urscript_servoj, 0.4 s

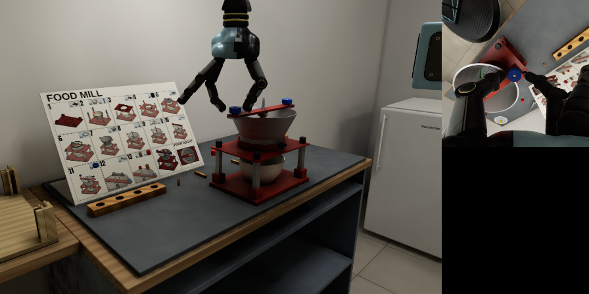R joints 9 28 10 130 -13 22 -15, 547 1 259, 0 0 -100, 88 47 0, 39, tips 0 -32 176, 30 125 157, 0 30 179, -30 124 157. Torso joints 686. Base. Camera 175 722 393, 47 -83 -29, -87 -50 0
servoj([0.1526, 0.4933, 0.1784, 2.2694, -0.2302, 0.3906, -0.2701])
rq_move(189)
set_thumb([0.000, -0.032, 0.176])
set_index([0.030, 0.125, 0.157])
set_middle([0.000, 0.030, 0.179])
set_ring([-0.030, 0.124, 0.157])
set_torso([0.686])
set_base([0.000, 0.000, 0.0000])

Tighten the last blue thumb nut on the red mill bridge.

servoj([0.3130, 0.5148, 0.3641, 2.2708, -0.4554, 0.4171, -0.8142])
set_middle([0.000, 0.031, 0.178])
set_ring([-0.030, 0.123, 0.157])
set_base([0.000, 0.000, -0.0002])
